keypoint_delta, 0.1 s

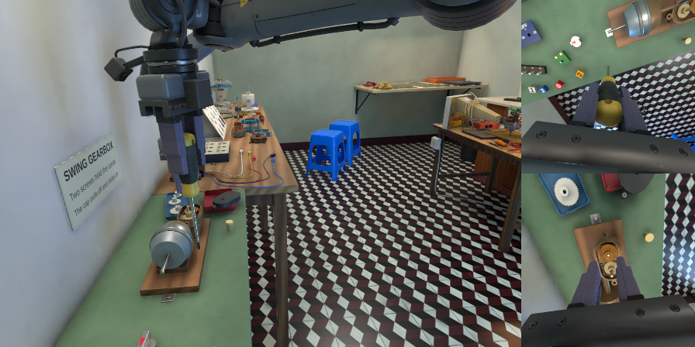R -185 280 687, -1 100 0, 100 1 6, 26. L -113 139 437, 1 100 0, 45 0 89, 30. Base. Camera 409, -2 35 94, 100 4 0

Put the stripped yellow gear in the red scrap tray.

R500520500507499500493499499 L500500500486500473514500527 B500500500
